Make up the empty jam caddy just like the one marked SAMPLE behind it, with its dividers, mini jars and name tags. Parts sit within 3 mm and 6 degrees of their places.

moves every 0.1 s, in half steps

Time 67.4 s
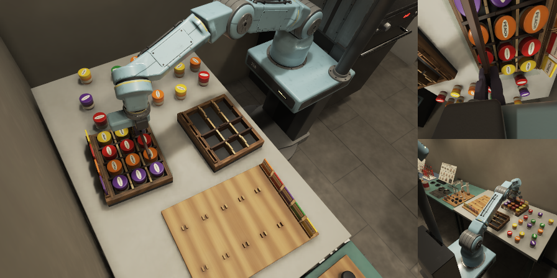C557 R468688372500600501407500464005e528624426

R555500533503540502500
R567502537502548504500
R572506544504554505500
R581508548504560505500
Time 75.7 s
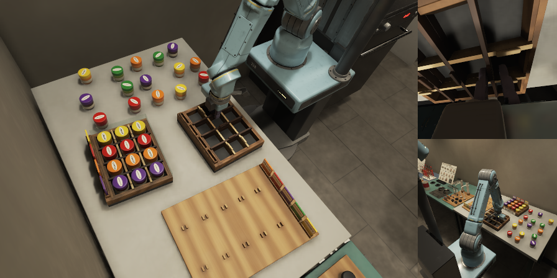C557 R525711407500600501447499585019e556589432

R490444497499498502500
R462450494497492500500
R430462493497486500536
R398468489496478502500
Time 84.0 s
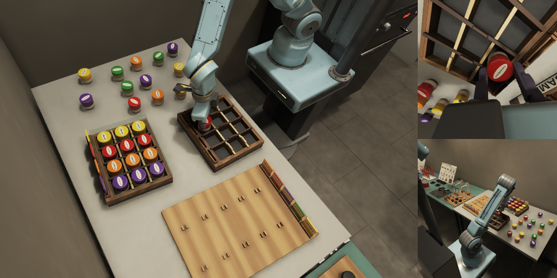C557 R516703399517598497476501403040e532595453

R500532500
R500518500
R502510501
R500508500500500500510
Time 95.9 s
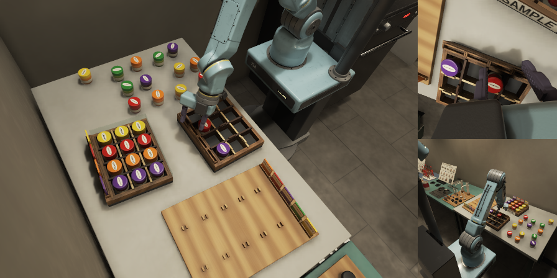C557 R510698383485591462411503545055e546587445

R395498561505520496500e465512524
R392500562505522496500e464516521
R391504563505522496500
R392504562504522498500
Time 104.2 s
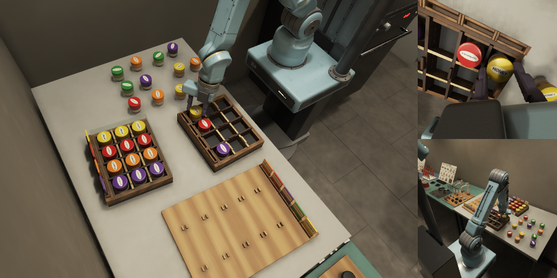C557 R512705403488595472408500539041e544586451

R500520500
R500512500
R500506500500500500510
R500504500500500500509
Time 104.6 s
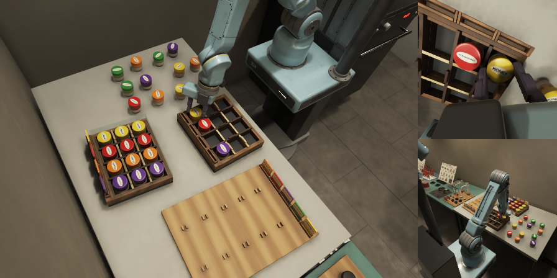C557 R512707403487595471408500539041e542588450

hold
hold
hold
hold
R503490500
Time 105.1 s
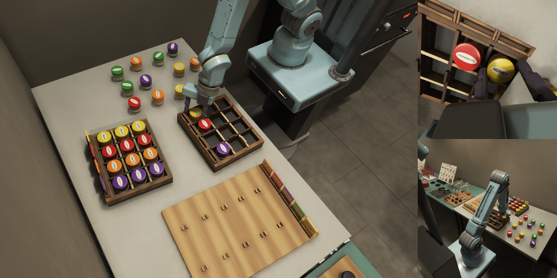C557 R512707403488595471408500539050e542588450

R506478499
R504468501501502498500
R498464506502506497505
R487472518503518492500
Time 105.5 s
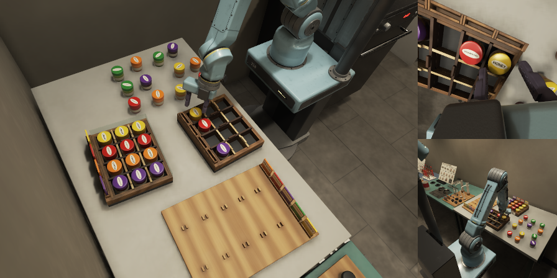C557 R512700404488596473409501542053e546584452

R477486535508534486500
R465498551514552481500
R457502561517566478500
R454506568518572479500
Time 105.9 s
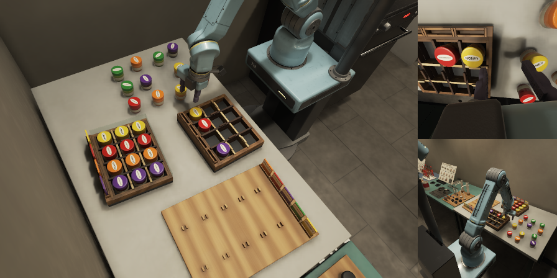C557 R505700415494599486435506576055e548584451

R455512567520570483500
R465514554520558487500
R472514541514542491500
R480514530508524496500
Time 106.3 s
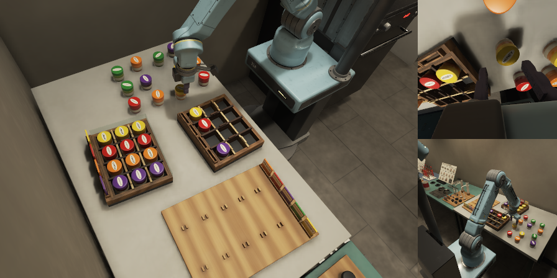C557 R498702426500600499467501594055e546587445

R487512518
R494508508
R496504505
R499502502
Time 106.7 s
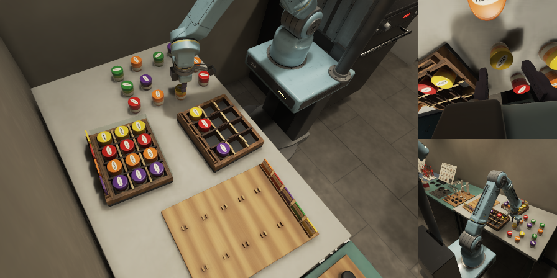C557 R496704428500600500470500596055e544589445

hold
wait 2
R497508500501502498500
R497518500
R498524499
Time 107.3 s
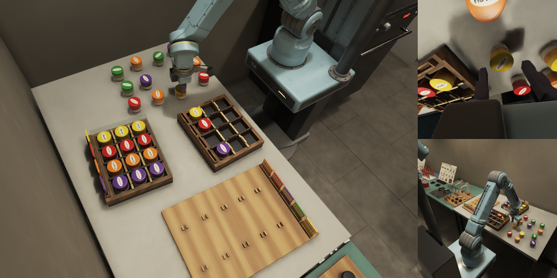C557 R496706428501600501471500596055e543590444

R500524500
R499518504
R498510506
R499504504
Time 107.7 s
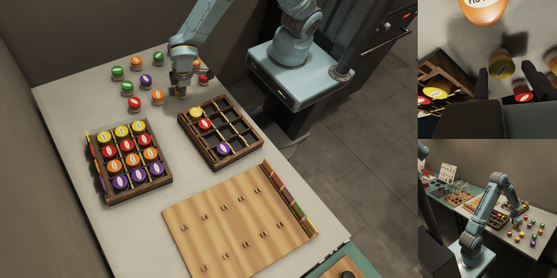C557 R496710429500600500471500596055e540592444

hold
hold
R500500500500500500479
hold
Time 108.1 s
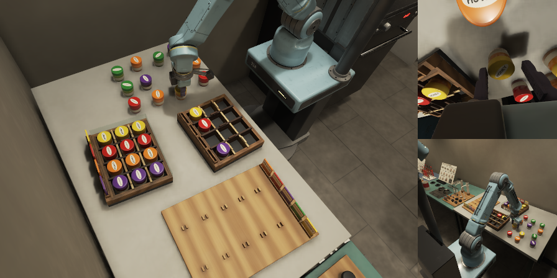C557 R496710429500600500471500596053e540592444

hold
hold
hold
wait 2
R500500500500500500490
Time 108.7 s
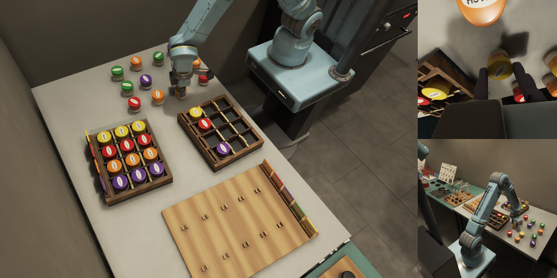C557 R496710429500600500471500596041e540592444

hold
hold
hold
hold
R500488500
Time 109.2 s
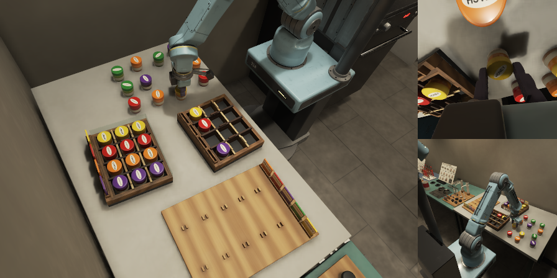C557 R496710429500600500471500596040e540592444

R504474498500502500500
R515462486500514500500
R530458470500528500500
R553450449500546500500e573472465
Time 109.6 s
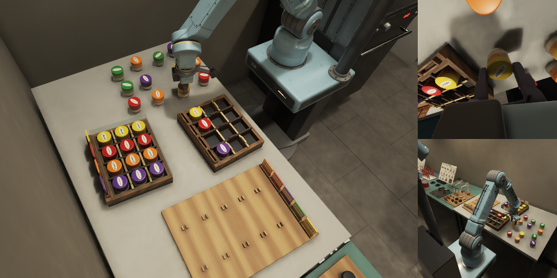C557 R498704427501600500478500598040e547588443

R569444434500562500500
R574450428501566498500
R568464436501560498500
R546484455501538498500
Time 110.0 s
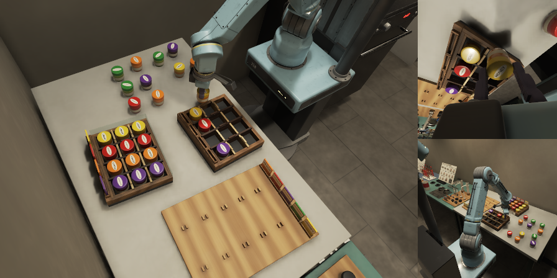C557 R512693413501600500522499598040e565583434

R526500475500514500500
R508506489498504499500
R505504496
R501502498
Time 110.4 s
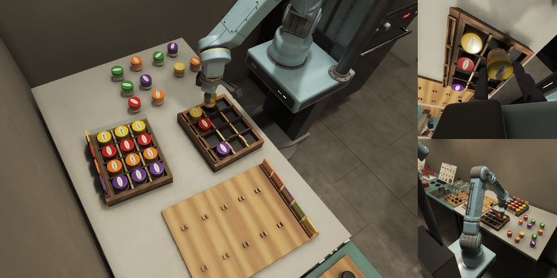C557 R517693408501600500534499594040e568583433

hold
R500500500
hold
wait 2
R501506498499500502500
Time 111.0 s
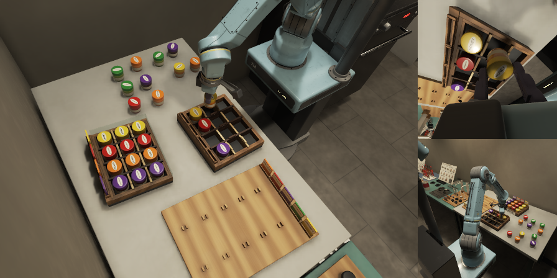C557 R517693408501600500534499594040e567583433

R503514500495498504500
R502528501
R502538501
R500544500
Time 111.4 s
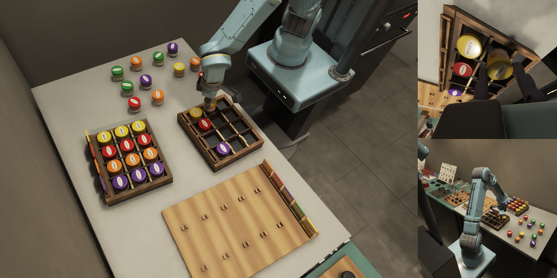C557 R518700408500600498533502594040e565585431

R500540500
R500532500
R501520498
R502512501
